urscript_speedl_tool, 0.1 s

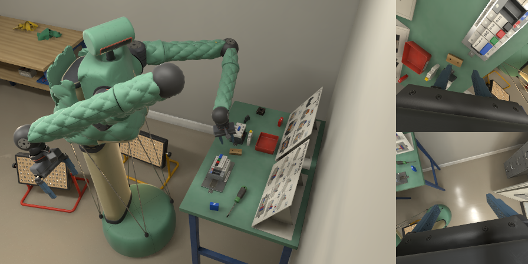R -509 1014 805, 38 90 -22, -39 -6 -92, 110. L 124 1385 1372, 20 97 11, -98 20 -2, 48. Base. Camera 1534, -2 69 72, 100 3 0

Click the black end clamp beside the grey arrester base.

speedl(in_tool([0.000, -0.003, -0.002, 0.00, 0.00, 0.00]), a=5) # right
rq_move(0) # right
speedl(in_tool([-0.177, -0.101, 0.029, 0.02, 0.27, -0.57]), a=5) # left
rq_move(144) # left
set_base([0.000, 0.000, 0.00])
